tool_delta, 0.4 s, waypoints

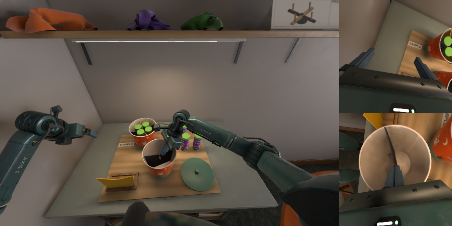R -31 493 343, -40 90 -18, -41 0 91, 2. L -402 401 356, -9 86 50, 98 -1 19, 110. Base. Camera 628, 0 59 80, 100 0 0

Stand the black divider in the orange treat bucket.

R491500518500500500498 L500500500 B500500500
